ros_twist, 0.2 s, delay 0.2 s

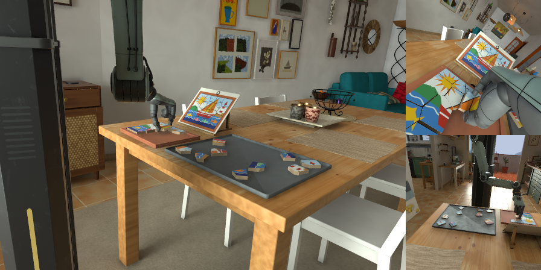R 299 561 47, 15 7 -99, 91 39 17, 27, tips 20 24 149, 19 86 150, 8 54 75, -13 52 67. Base. Camera -23 -691 371, 36 89 -27, 93 -36 5

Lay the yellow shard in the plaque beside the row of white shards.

twist: {linear: {x: 0.004, y: 0.003, z: -0.018}, angular: {x: 0.00, y: 0.00, z: 0.00}}
gripper: {position: 0.012}
thumb: {thumb_x: 0.000, thumb_y: 0.000, thumb_z: 0.000}
index: {index_x: 0.000, index_y: 0.000, index_z: 0.000}
middle: {middle_x: 0.000, middle_y: 0.000, middle_z: 0.000}
ring: {ring_x: 0.000, ring_y: 0.000, ring_z: 0.000}
cmd_vel: {linear: {x: 0.000, y: 0.000}, angular: {z: 0.00}}
